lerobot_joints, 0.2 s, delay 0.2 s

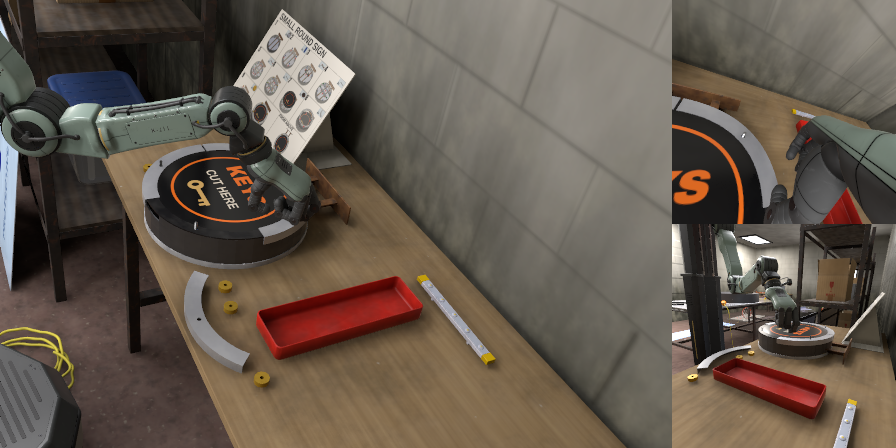R joints 37 27 82 -1 -75 6, 623 -382 114, -1 8 -100, 74 -67 -6, 27, tips 22 24 129, 22 88 130, 8 53 89, -13 48 80. Torso joints 708. Base. Camera -54 -1223 908, 57 57 -59, 78 -61 16
{"j1.pos": 36.9, "j2.pos": 26.7, "j3.pos": 82.0, "j4.pos": -0.6, "j5.pos": -75.0, "j6.pos": 6.1, "grip.pos": 24, "thumb_x.pos": 22.2, "thumb_y.pos": 24.1, "thumb_z.pos": 129.0, "index_x.pos": 22.2, "index_y.pos": 88.0, "index_z.pos": 130.3, "middle_x.pos": 8.0, "middle_y.pos": 52.6, "middle_z.pos": 89.2, "ring_x.pos": -13.3, "ring_y.pos": 48.2, "ring_z.pos": 79.5, "t1.pos": 708.3, "forward.pos": 0.0, "left.pos": 0.0, "turn_left.pos": 0.0}

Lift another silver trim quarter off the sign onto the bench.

{"j1.pos": 27.7, "j2.pos": 37.9, "j3.pos": 63.7, "j4.pos": -12.3, "j5.pos": -75.1, "j6.pos": 26.4, "grip.pos": 23, "thumb_x.pos": 22.2, "thumb_y.pos": 23.6, "thumb_z.pos": 129.4, "index_x.pos": 22.2, "index_y.pos": 88.1, "index_z.pos": 130.2, "middle_x.pos": 8.0, "middle_y.pos": 52.4, "middle_z.pos": 89.0, "ring_x.pos": -13.3, "ring_y.pos": 48.8, "ring_z.pos": 79.2, "t1.pos": 708.2, "forward.pos": -0.1, "left.pos": 0.0, "turn_left.pos": 0.0}
